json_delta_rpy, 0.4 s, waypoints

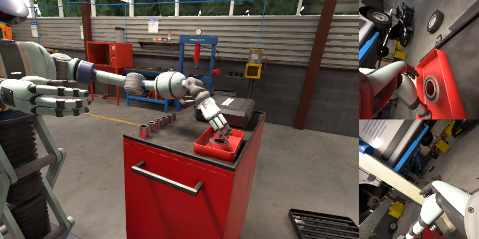R 574 -138 1249, 52 86 -3, 85 -52 -5, 96, tips 15 -12 123, 21 106 124, 4 106 125, -13 107 122. L 810 307 1046, 52 25 -82, -47 88 -3, 93, tips 15 8 124, 21 -100 125, 4 -101 126, -13 -102 122. Camera 952 -461 1343, -36 88 -32, 92 40 6

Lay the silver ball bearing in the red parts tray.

{"right": {"position": {"x": -0.4, "y": 0.0, "z": 0.3}}, "left": {"position": {"x": -61.8, "y": -6.7, "z": 84.6}, "thumb": {"thumb_x": 0.1, "thumb_y": -0.1, "thumb_z": 0.0}, "index": {"index_x": 0.1, "index_y": -1.0, "index_z": 0.3}, "middle": {"middle_x": 0.0, "middle_y": 0.2, "middle_z": 0.0}, "ring": {"ring_x": 0.0, "ring_y": -0.2, "ring_z": 0.0}}}
